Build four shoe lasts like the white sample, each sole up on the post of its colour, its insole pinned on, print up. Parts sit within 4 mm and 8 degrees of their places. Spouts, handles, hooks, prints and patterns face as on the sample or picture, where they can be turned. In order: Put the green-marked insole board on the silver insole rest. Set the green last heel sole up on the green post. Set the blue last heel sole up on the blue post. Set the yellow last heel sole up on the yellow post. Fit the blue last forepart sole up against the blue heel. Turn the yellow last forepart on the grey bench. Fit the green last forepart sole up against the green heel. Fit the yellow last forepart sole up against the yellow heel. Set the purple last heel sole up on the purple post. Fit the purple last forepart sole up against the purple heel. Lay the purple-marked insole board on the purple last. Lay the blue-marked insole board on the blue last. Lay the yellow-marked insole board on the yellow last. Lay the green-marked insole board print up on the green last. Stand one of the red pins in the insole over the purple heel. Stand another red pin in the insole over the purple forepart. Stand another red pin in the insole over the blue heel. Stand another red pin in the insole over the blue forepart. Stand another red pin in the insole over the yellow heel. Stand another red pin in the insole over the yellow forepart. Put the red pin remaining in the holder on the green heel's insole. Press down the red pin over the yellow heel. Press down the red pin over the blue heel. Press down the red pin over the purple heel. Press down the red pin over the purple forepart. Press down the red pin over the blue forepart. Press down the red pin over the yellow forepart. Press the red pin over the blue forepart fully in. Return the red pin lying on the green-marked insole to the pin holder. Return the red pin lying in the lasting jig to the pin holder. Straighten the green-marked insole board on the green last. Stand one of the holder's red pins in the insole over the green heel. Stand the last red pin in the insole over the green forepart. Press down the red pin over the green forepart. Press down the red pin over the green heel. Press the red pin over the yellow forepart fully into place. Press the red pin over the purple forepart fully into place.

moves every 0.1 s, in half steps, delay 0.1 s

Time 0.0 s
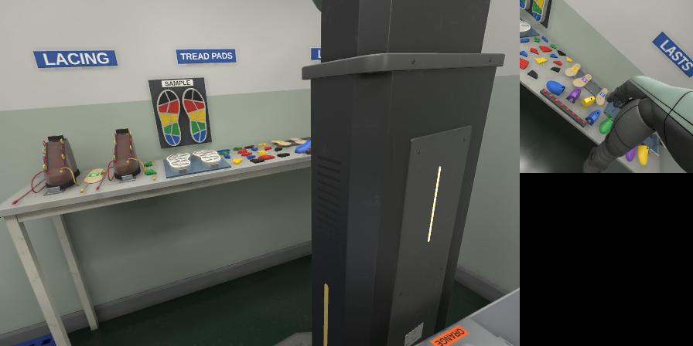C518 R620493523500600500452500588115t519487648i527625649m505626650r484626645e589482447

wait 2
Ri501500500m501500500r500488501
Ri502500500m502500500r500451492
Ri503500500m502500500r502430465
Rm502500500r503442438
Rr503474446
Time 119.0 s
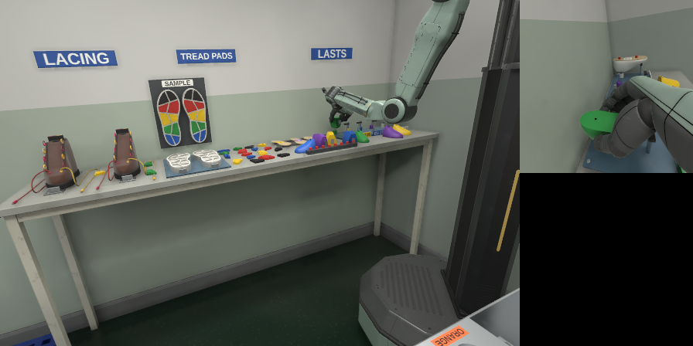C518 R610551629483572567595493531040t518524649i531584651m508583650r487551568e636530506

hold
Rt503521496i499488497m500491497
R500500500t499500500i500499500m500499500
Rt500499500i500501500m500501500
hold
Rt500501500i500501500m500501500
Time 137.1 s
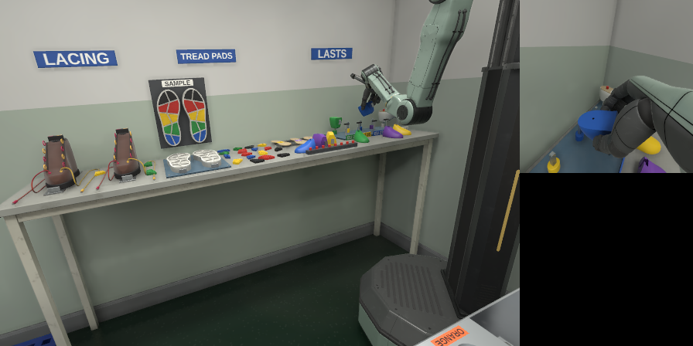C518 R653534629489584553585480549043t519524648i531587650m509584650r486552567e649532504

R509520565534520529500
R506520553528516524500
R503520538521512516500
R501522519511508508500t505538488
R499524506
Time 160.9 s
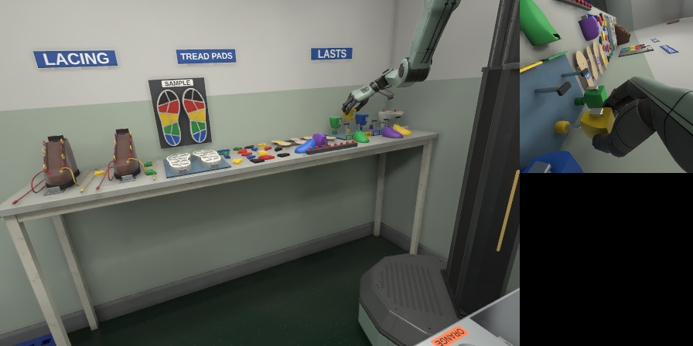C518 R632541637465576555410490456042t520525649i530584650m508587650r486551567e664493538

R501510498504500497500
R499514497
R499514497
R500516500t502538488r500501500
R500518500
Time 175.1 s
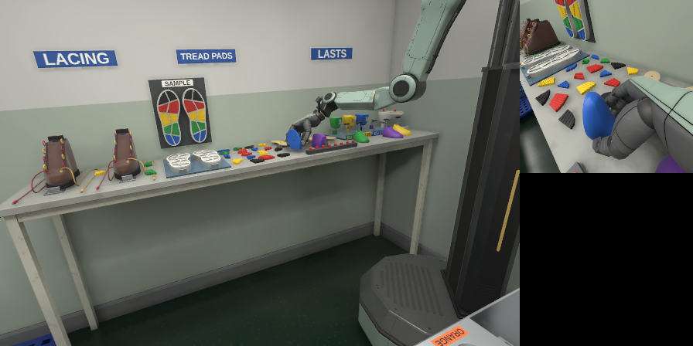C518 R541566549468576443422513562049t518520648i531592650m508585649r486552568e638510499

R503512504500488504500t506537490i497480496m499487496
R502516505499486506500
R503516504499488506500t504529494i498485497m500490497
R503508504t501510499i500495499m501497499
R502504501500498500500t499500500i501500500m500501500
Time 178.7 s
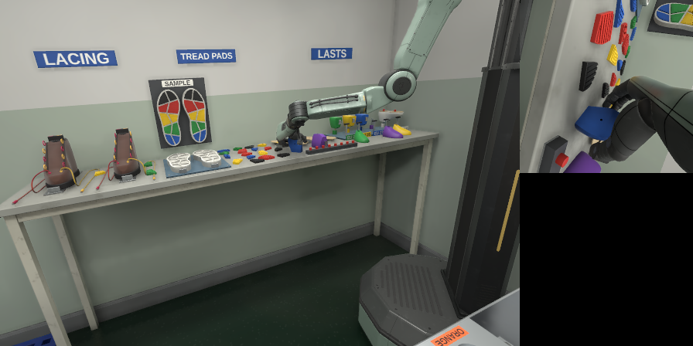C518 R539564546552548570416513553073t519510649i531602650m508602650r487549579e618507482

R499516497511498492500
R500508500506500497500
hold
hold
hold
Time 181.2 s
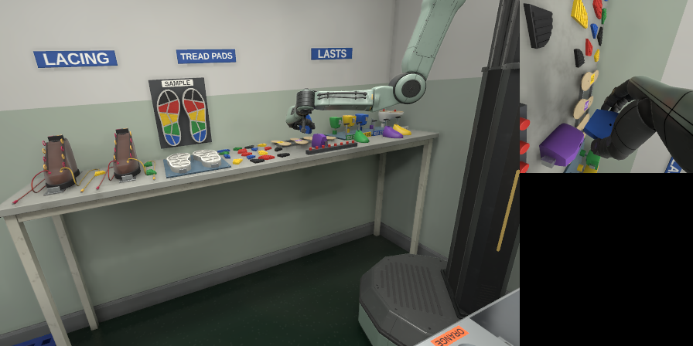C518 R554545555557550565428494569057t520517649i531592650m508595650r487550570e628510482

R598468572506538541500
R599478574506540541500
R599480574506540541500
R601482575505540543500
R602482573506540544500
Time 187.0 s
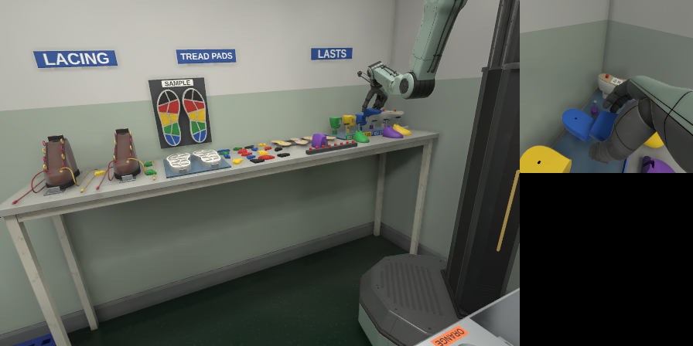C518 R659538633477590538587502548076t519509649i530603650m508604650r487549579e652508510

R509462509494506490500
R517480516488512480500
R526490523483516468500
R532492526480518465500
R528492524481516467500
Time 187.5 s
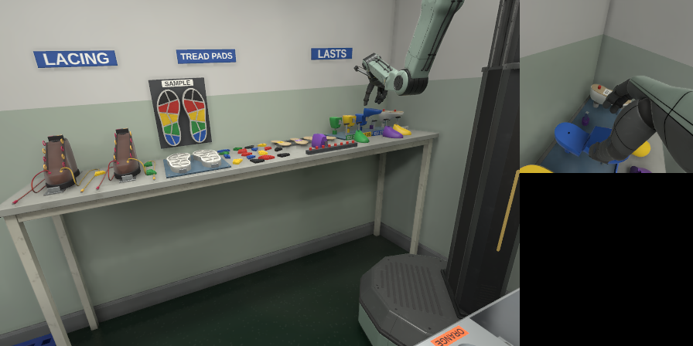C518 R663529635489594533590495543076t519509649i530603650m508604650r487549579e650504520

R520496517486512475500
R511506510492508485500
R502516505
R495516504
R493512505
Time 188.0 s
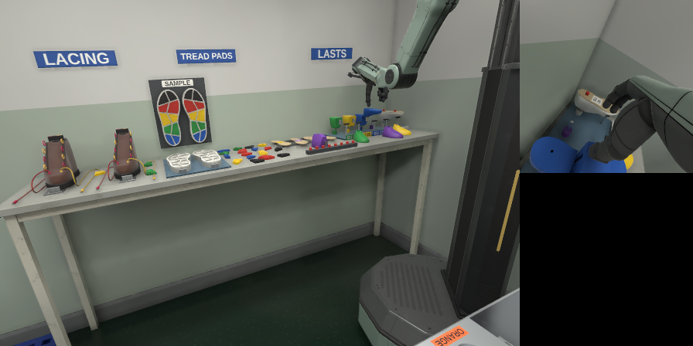C518 R670530640514597520592479534075t519509649i530603650m508604650r487549579e647498530

R492510507
R494516508
R497522505
R501530503t501500499
R501538503t502500499
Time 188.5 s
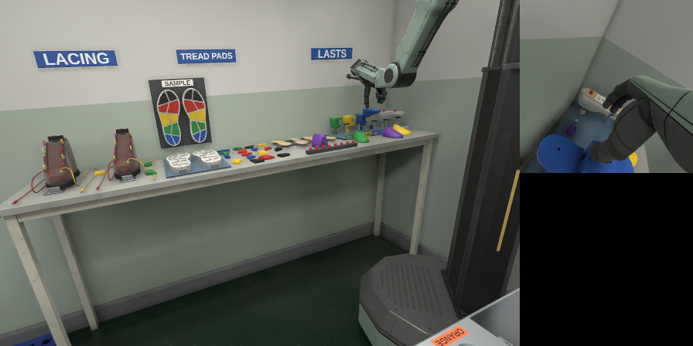C518 R668532642513597521592480534075t518509649i530603650m508604650r487549579e646497531

R501542503
R501542503
R501540503t503500501
R502540501
R502538501
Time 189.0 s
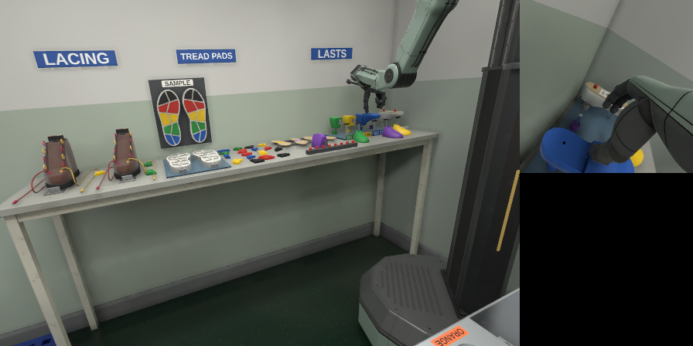C518 R668539642513597521592481534075t518509648i530603650m508604650r487549579e646498531

R502540501
R503544499t502500501
hold
hold
Rt502498501
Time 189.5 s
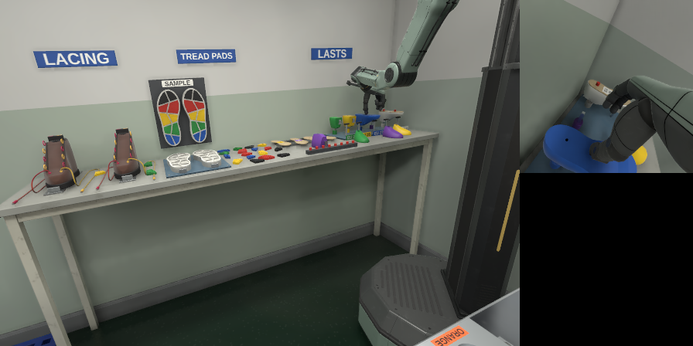C518 R668542643511597521592482535074t520511648i530603650m508604650r487549579e647497532

Rt502497501
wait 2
Rt502496501
hold
R504534497
R502520496t502495501
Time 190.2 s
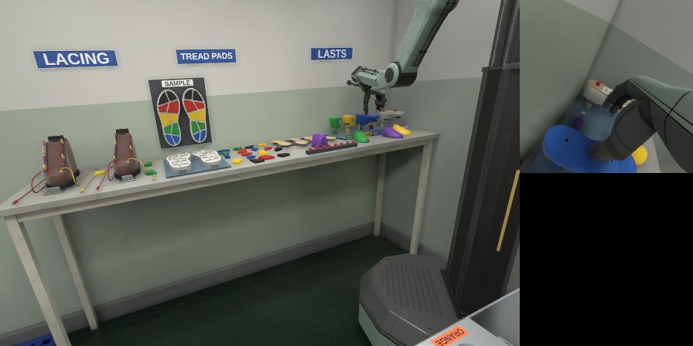C518 R668542643510597521592483535074t520511649i530603650m508604650r487549579e647497532

R502500492
R503476490502500492500
R513464480505494498500t498499499i500498500m500498500
R532470460510486507500t498500499
R553490442513480514500t498501499
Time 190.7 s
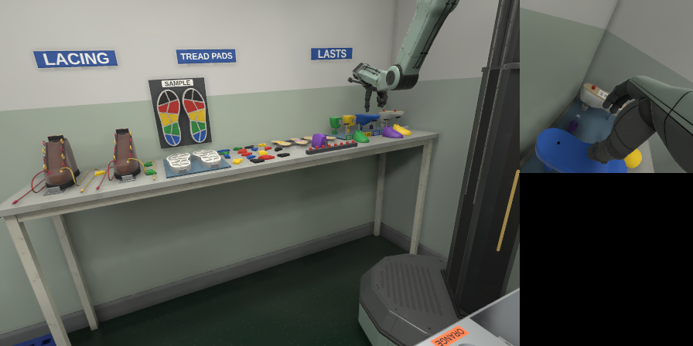C518 R669537641511597521591481536077t521507650i530603650m508603650r487549579e647500529

R566506435518476518500t499504499
R570520431518474521500t500507500i500496500m500496500
R568548430517474520500t500501500i500500501m500499500
R564572434516474517500t500500501i500501500
R553578442514478516500t500499500m500502500
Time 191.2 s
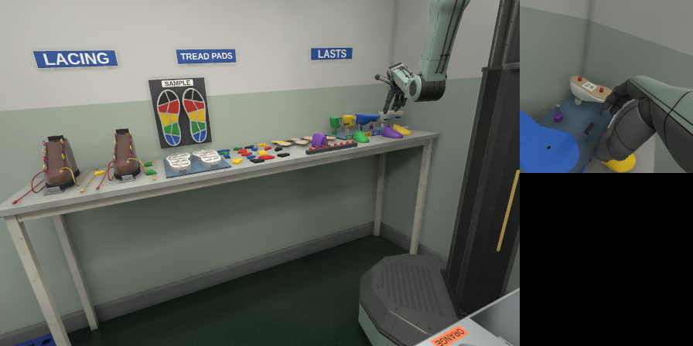C518 R685541624489593535583490554068t520512649i530599650m508600650r487549579e657511500

R546570452513484514500
R535552468509490509500
R521532482506494505500
R509514491
hold
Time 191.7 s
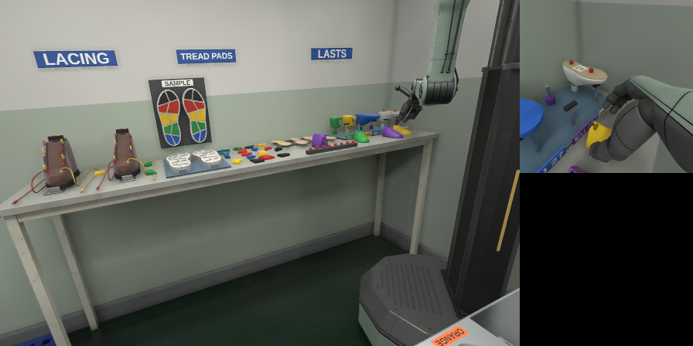C518 R695556613473587542575492565071t519511649i530601650m508601650r487549579e658513487

hold
hold
R499514502
R496530503
R496540503
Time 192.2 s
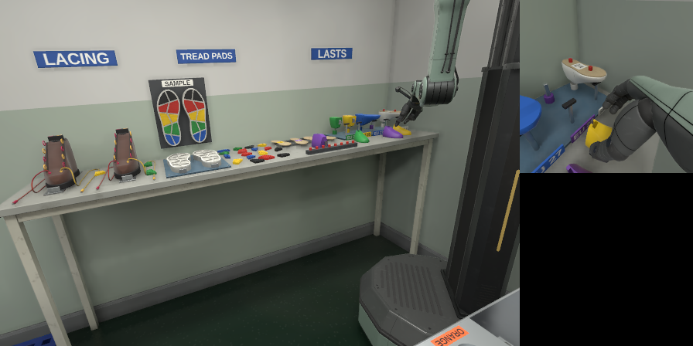C518 R695559613473587542575492565071t519511649i530601650m508601650r487549579e658513487

R499544502
R499542502
R499536502499500502500t500502500i500498500m500498500
R499524502t500505500i500494500m500495500
R499512502t500505500
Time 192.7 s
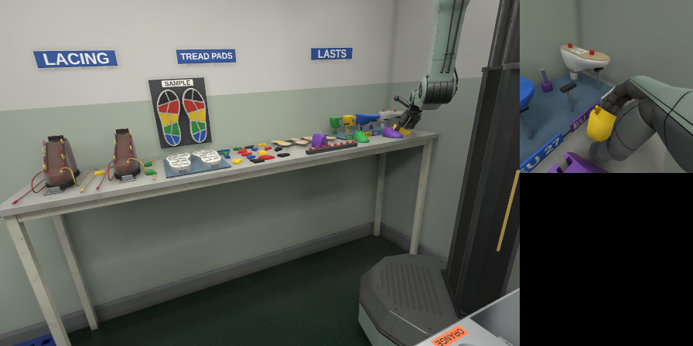C518 R695569613472587541575493565071t519511649i530601650m508601650r487549579e658513488

Rt499505500i500495500m500495500
Rt499505500i500495500m500495500
Ri500495500
Rt499504500i500495500m500495500
Rt499500500i500496500m499500500
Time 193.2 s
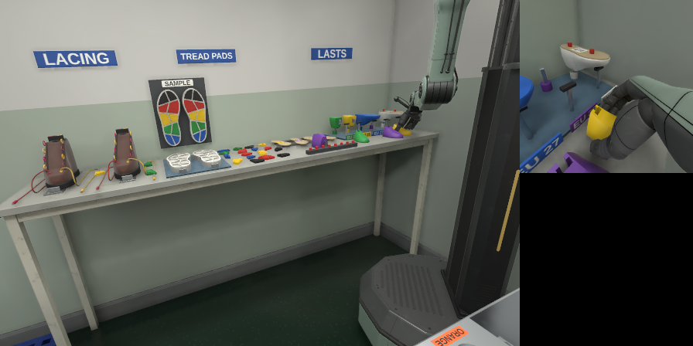C518 R695570614472587542575493565059t521515649i530591650m509595650r487549579e658513488

Ri500496500
Ri501500500
Rt500514499i500495500m500493499r500500499
R499504497t501529495i499488498m500486497r500500496
R499490497t502539491i498482496m499480495
R498476499498500499500r500500496
R500468500492498494500t502538490i498480495m499478494r500500497
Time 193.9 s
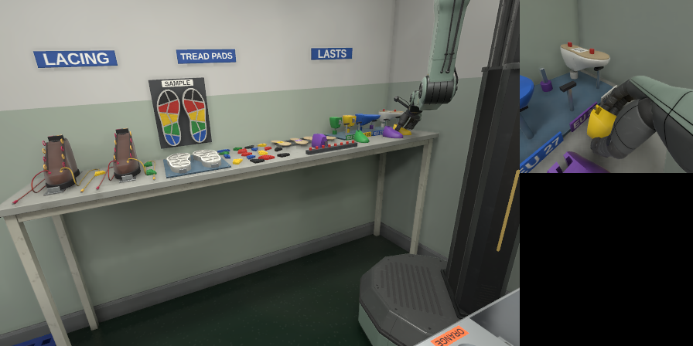C518 R695569613472587541575493565052t521520649i531588650m508593650r487549576e658513488

R500470496484498487500t501535490i498480495m500479494r500500497
R500480491473498479500i498479495m500481495r500501497
R500494487460498472500t499525492i498480495m499483495r500501497
R501504485454498467500t500519494i499486497m499489497r500501497
R501508485451496465500t500506499i499490498m500500502
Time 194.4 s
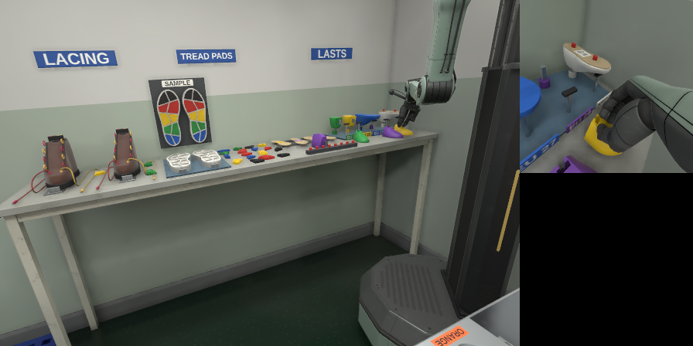C518 R696561611485596524574495567007t522547643i530576648m508571644r487550571e659512492

R502498488451496463500t500503501i500495500m500498502r500501499
R503498486453496464500t498481507i501509503m501509505r500500503
R501498489471498478500t498485507m501505504r500498510
R499498497t498491505m501501503r500498510
R500500500496500498500t499502502
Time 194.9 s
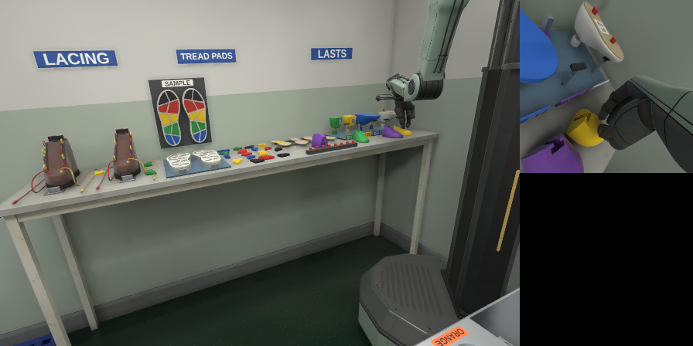C518 R697562606514598485571501570013t520541647i530573649m508574649r487549573e658509505

Rt500506500m500495500
Rt500507500m500495500
Rt500506500m500495500
Rt500505500i500501500m500495500
Rt500501500i500498501m500498500
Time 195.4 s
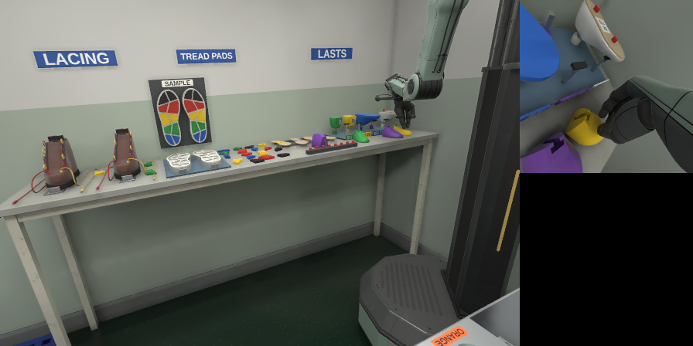C518 R697562606515597483571501570005t519547649i530576650m508567650r487549580e658509506

Rt500491500i500496501m500507500
Rt500487500i500499500m500511500
Rt500486500i500504500m500513500
Rt500488500i500509500m500512500
Rt500489500i500511500m500511500
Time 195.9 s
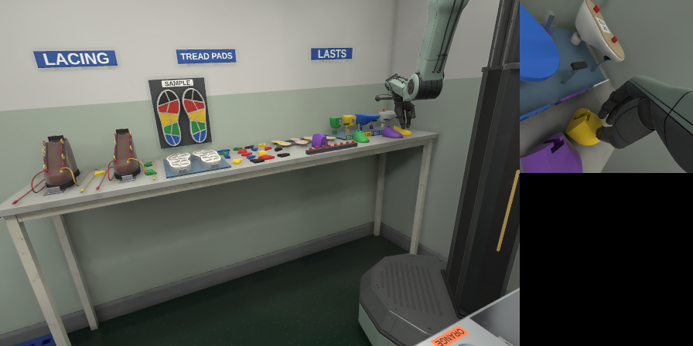C518 R697562606515598483571501570019t519537649i530575650m508575650r487549580e658509506

Rt500489500i500511500m500511500
Rt500489500i500511500m500511500
Rm500507500
hold
hold
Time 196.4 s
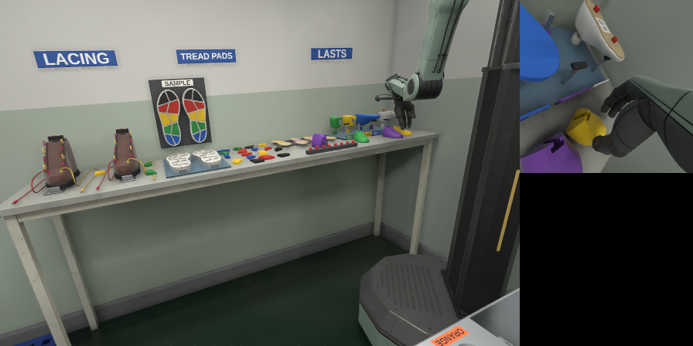C518 R697562606515598483571501570052t519521649i530592650m509593650r487549580e658509506

hold
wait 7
R500498500503498504500
R497496501505496507500
R493494501511492513500
R489492503518486521500
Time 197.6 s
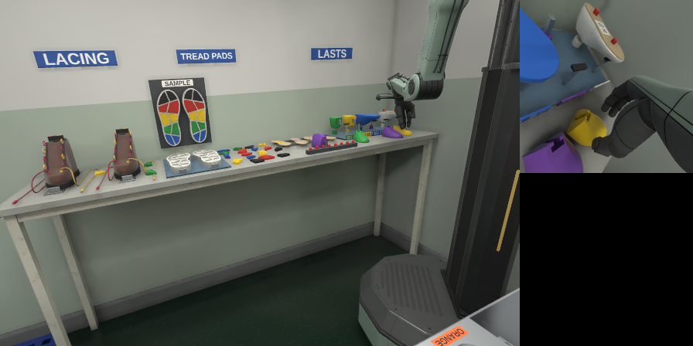C518 R697562606511598487569502572054t519520649i530593650m509593650r487549580e658509505

R487490502521484525500
R487492502520484526500
R489492503522484527500
R488492505523484525500
R489494503518486521500
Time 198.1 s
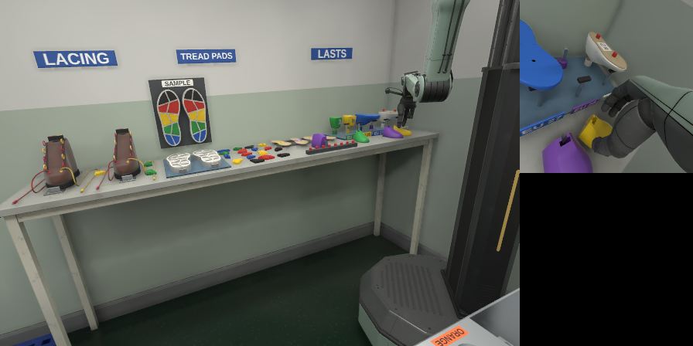C518 R692560608488599506557501582054t519520649i530593650m509593650r487549580e660511496

R495496502512490515500
R497496501506496510500
R497500501503498504500
R499500502502500501500
R500500500
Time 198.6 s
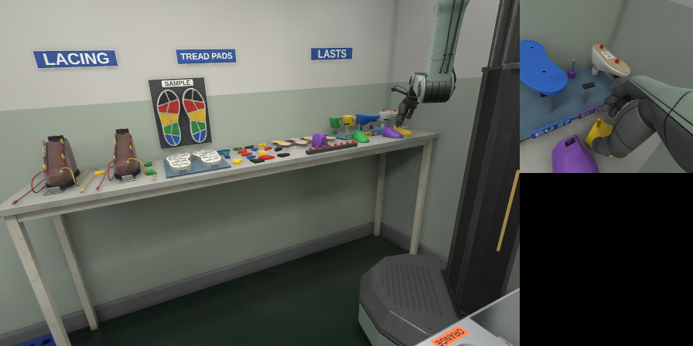C518 R690559609478597513551500586054t519520649i530593650m509593650r487549580e660512493

hold
R501506498
R500514500
R500520500
R500524500t500504500i500499500m500499500
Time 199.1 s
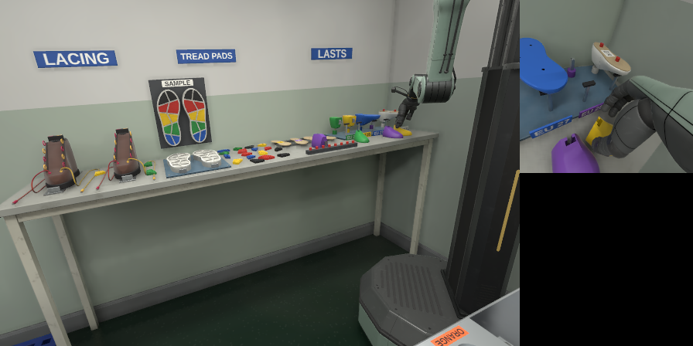C518 R690561609478597514552500586054t519520649i530593650m509593650r487549580e660512493

R500524500t500507500i500495500m500496500
R500518500t500508500i500494500m500495500
R500508500i500494500m500495500
R500502500t500500499i500493500m500495500
Ri500493500m499500500
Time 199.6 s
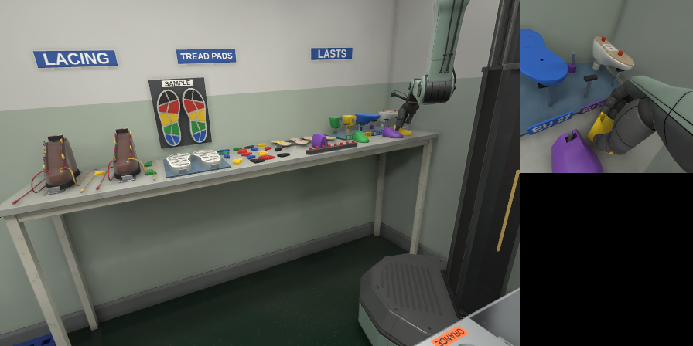C518 R690565609478597514552500586042t519526649i530587650m509589650r487549580e660512493

Ri500493500
Rt500505499i500499499m500498499r500500499
Rt501511499i500498499m500495499r500500497
Rt502514498i500497498m500494498r500500496
Rt501512498m500495499
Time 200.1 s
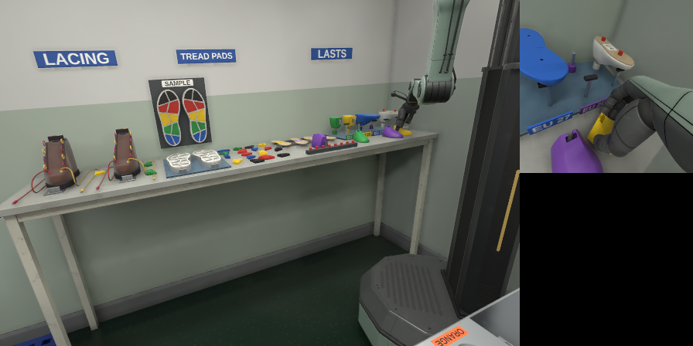C518 R690565609478597514552500586040t519526648i531583650m508587650r487549578e660512493

Ri499495499r500500497
Rr500500497
Rt501509499r500500497
Rt500505499i500496499m500497499r500501497
hold
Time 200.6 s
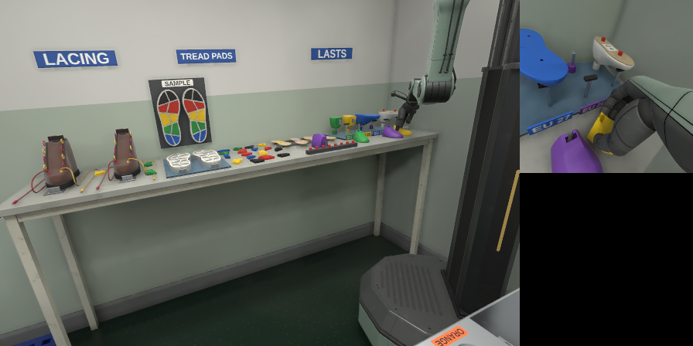C518 R690565609478597514552500586039t520527648i531583650m508587650r487549573e660512493

R500502500500504500500
R502502501500512500500
R507502504500524500500
R511502506500538500500
R513502505500548500500
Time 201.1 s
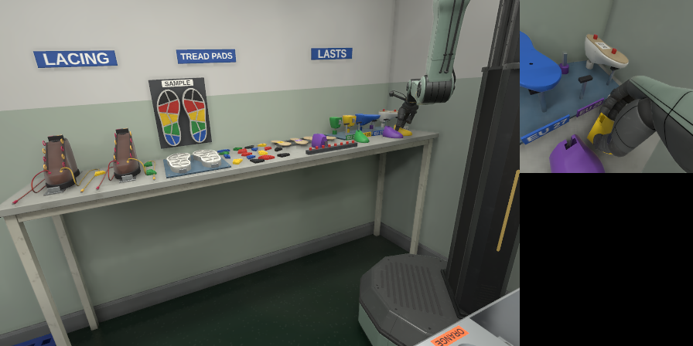C518 R692565610479596516563500578039t520526648i531583650m508587649r487550571e660512493

R515502506500552500500
R517502507498554499500
R518502505498556499500t501507499i499498500r500500501
R518502505501556498500
R518502505501556498500
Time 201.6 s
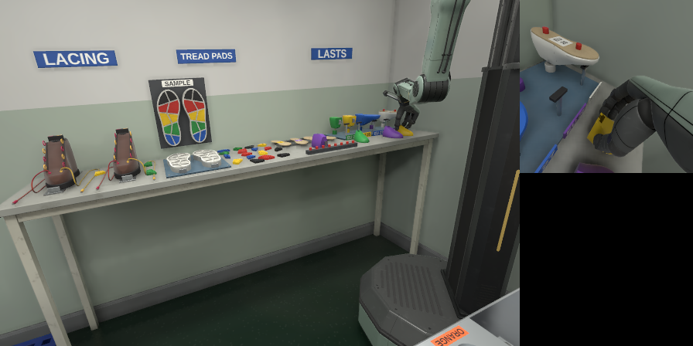C518 R696565611490596524593501538040t520526648i531583650m508587649r487550572e658511497

R519502503498556499500
R519502503498558499500
R517502502498556499500
R515502501498552499500
R513502500500542500500t500504500i500499500m500499500
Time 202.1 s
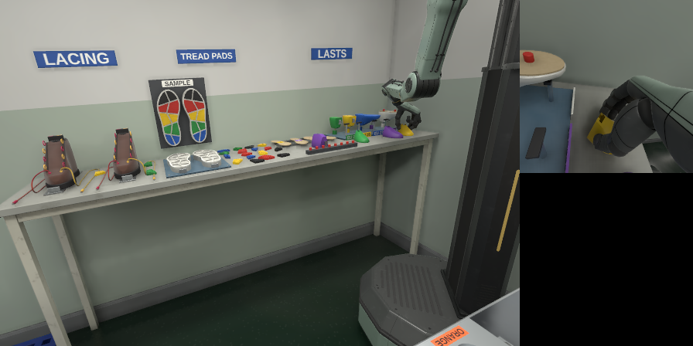C518 R702565612504596526599500486039t520526648i531583650m508587649r487550572e658508510

R509502500500528500500t499500500i500499500m500499500
R505502498497516501500t500499500i500501500m500501500
R503502499
Rt500499500i500502500m500502500
Rt500499500i500502500m500502500
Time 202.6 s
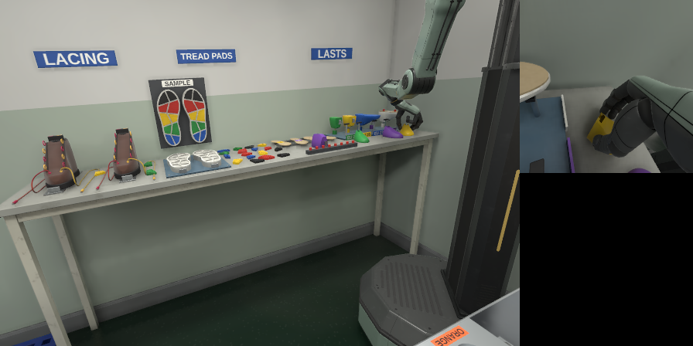C518 R704565612508597524595500467043t520524649i531584650m508588649r487550572e659505519

Rt500495500i500505500m500505500
Rt500491500i500511500m500509500r500499504
Rt500493500i500509500m500507500r500499505
Rt500497500m500503500r500499505
Rm500499500r500500503
R500492500r500500502
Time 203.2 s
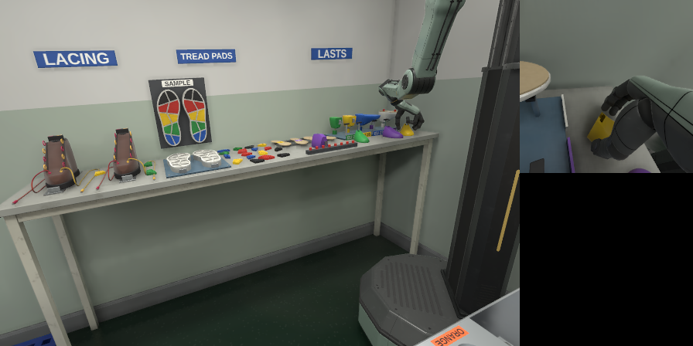C518 R704565612508597524595500468061t519516649i531595650m508597649r487549577e659504519

R500478500
R498462499r500500501
R495450497
R478452491503496499500t500497500i500504500m500504500
R451466481505488498500t500494500i500506500m500506500
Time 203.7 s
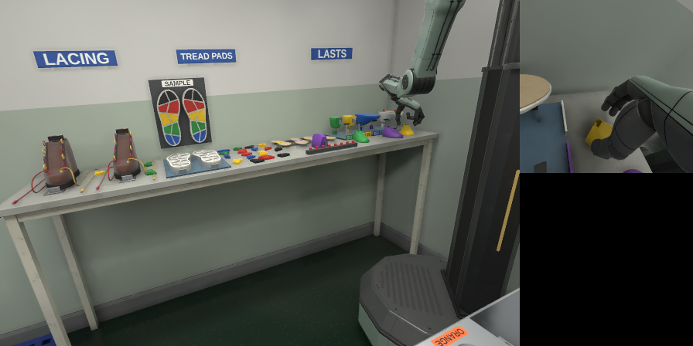C518 R703557612508597524595500468060t519517649i531595650m508596649r487549579e659505518

R423476471508484497500
R400478463511480497500t500497500
R385486456512476495500
R382498454513474496500
R379506455513472498500
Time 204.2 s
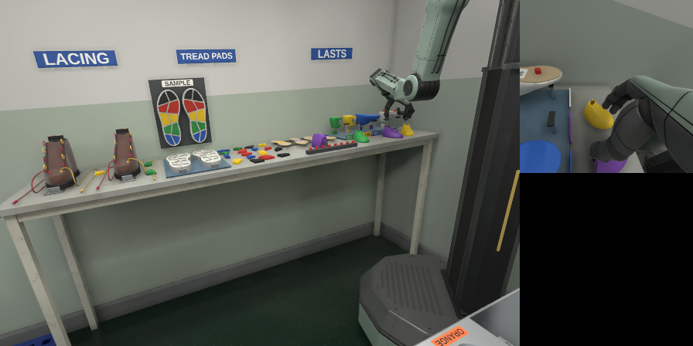C518 R681550604507594534599499483071t519511649i531601650m508601649r487549579e652511501

R379510455513472498500
R379510455513474498500
R379510455513474498500
R386516459512474499500
R401524464510478498500
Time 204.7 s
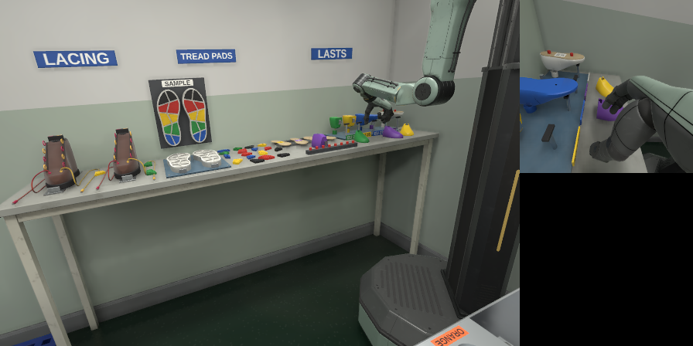C518 R648551592501589546600495507071t519511649i531601650m508601649r487549579e652513482

R426526473507484499500
R452524484504488500500
R475518491
R491508495
R498502499499498502500
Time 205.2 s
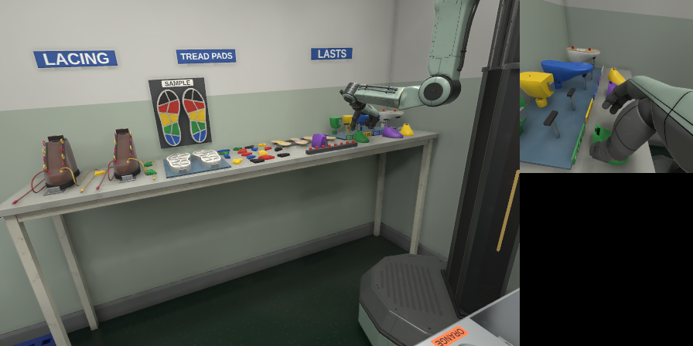C518 R630557586497586551598492520071t519511649i531601650m508601649r487549579e654513478

hold
hold
R500512500
R499528502
R499540502
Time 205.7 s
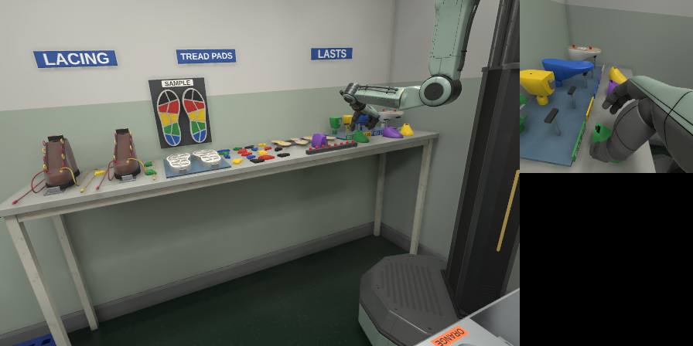C518 R630558586495586551598493521071t519511649i531601650m508601649r487549579e654513477

R499544502
R501542503
R501534503500498500500t500503500i500499500m500499500
R499522502t500506500i500496500m500495500
R499512502
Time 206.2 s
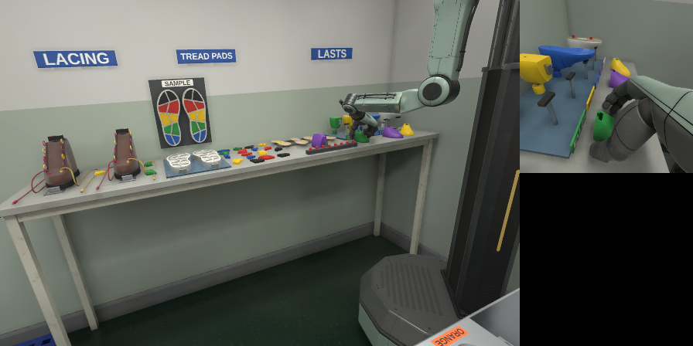C518 R630569587495586551597493521071t519512649i531601650m508601649r487549579e654513478

Rt500505500i500495500m500495500
Ri500495500m500495500
Rt499504500i500495500
Rt499504500i500495500m500495500
Rt499504500i500494500m500495500
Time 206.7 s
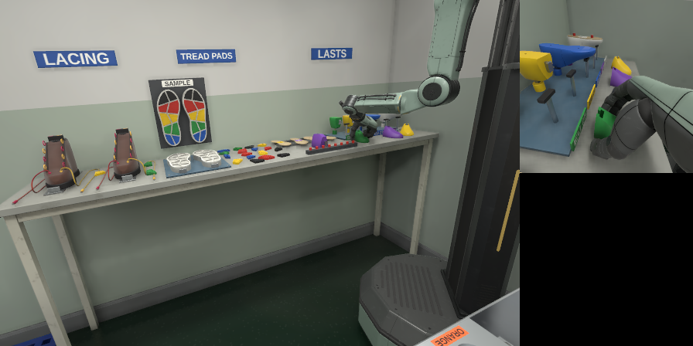C518 R630570587495586551597493522059t521517649i531594650m509595649r487549579e653513478

Rt499504500i500494500
Rt499504500i500494500m499500500
Rt499500500i500494500
Rt499501500i500499500m499499500
Rt500515498i499493498m499493499r500500498
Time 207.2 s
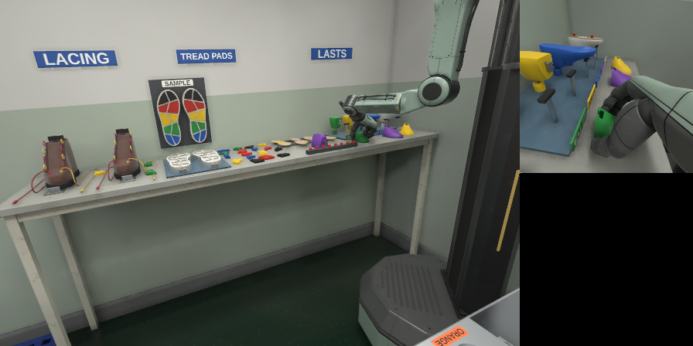C518 R630570587495586551597493522052t521519649i531586650m509593650r487549579e653513478

R501502498t501529494i498487496m499486497r500500496
R501492498t502539490i498481495m499481495
R498478499r500500497
R496470498498496495500t502537490i498480495m499481495r500500497
R493474496495492488500t502533490i498481495m499480494r500500497
